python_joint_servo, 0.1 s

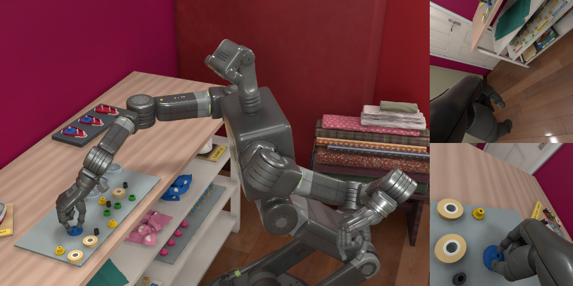R joints 100 0 -93 66 62 -64 56, 619 114 848, 0 0 -100, 95 30 0, 4, tips 15 33 125, 16 60 126, 7 44 74, -10 40 66, -21 39 60. L joints -51 -7 130 117 118 -110 -85, -121 465 921, 10 39 -91, -97 26 0, 12, tips 15 -27 124, 16 -65 126, 7 -44 74, -10 -40 66, -21 -39 59. Torso joints 183. Base. Camera 401 1533 1941, -13 -85 -51, -99 16 -1
right.servo_j([1.746, -0.008, -1.628, 1.147, 1.081, -1.124, 0.985])
right.gripper.move(0.004)
right.move_thumb(0.015, 0.033, 0.125)
right.move_index(0.016, 0.060, 0.126)
right.move_middle(0.007, 0.044, 0.074)
right.move_ring(-0.010, 0.040, 0.066)
right.move_little(-0.021, 0.039, 0.060)
left.servo_j([-0.892, -0.114, 2.265, 2.050, 2.065, -1.924, -1.478])
left.gripper.move(0.012)
left.move_thumb(0.015, -0.027, 0.124)
left.move_index(0.016, -0.065, 0.126)
left.move_middle(0.007, -0.044, 0.074)
left.move_ring(-0.010, -0.040, 0.066)
left.move_little(-0.021, -0.039, 0.059)
torso.move(0.183)
base.move(0.000, 0.000, 0.000)

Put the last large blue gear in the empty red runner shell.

right.gripper.move(0.000)
right.move_thumb(0.015, 0.038, 0.123)
right.move_index(0.016, 0.054, 0.124)
right.move_middle(0.007, 0.044, 0.073)
right.move_ring(-0.010, 0.040, 0.065)
right.move_little(-0.021, 0.039, 0.059)
left.move_thumb(0.015, -0.028, 0.124)
left.move_middle(0.007, -0.044, 0.073)
base.move(0.000, 0.000, 0.001)
